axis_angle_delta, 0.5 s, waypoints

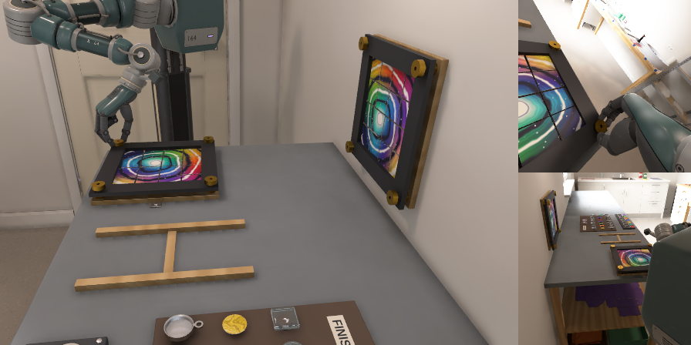R 337 -412 46, 1 -1 -100, -6 -100 0, 17, tips 12 32 123, 24 66 125, 6 62 124, -10 43 56, -22 42 51. Base. Camera 1305 -776 452, -66 59 -46, 66 75 2

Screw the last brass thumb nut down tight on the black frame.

position: 0.0 0.0 0.0; rotation: 0.94 0.33 0.07 0.1; gripper: 0.0; thumb: 1.0 1.8 -0.7; index: -0.2 -1.1 -0.4; middle: 0.0 -0.7 -0.3; ring: 0.0 0.0 0.0; little: 0.1 -0.1 0.0
base: 0.0 0.0 0.0
